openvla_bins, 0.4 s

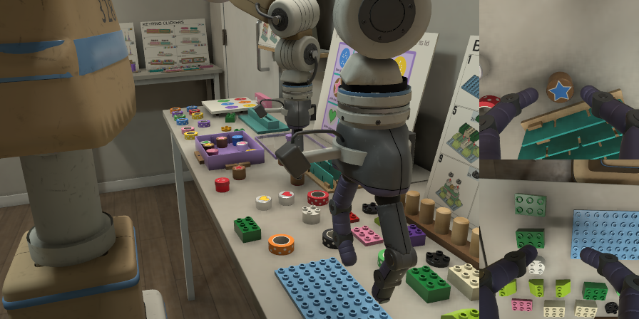R 121 105 425, 5 94 33, -26 -31 91, 43, tips 0 -30 146, 0 29 146. L 122 17 922, 5 94 33, 7 -34 94, 42, tips 0 30 146, 0 -29 147. Base. Camera 363, -5 -94 -33

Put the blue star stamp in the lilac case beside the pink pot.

128 128 128 128 128 128 87 128 128 128 128 128 128 129 135 131 128 128 128 87 128 128 128 128 128 128 128 128 128
